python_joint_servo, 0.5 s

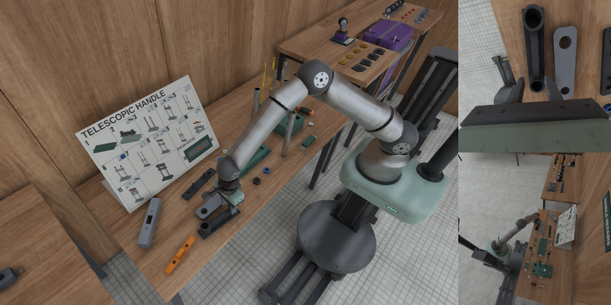R joints 55 53 31 90 -35 47 -4, 515 -323 756, 0 0 -100, -10 -100 0, 40. Torso joints 447. Base. Camera 897 41 1633, -49 -46 -74, -69 72 0
arm.servo_j([0.966, 0.918, 0.547, 1.579, -0.604, 0.818, -0.075])
arm.gripper.move(0.040)
torso.move(0.447)
base.move(0.000, 0.000, 0.000)

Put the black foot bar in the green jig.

arm.servo_j([0.901, 0.959, 0.543, 1.411, -0.559, 0.926, -0.049])
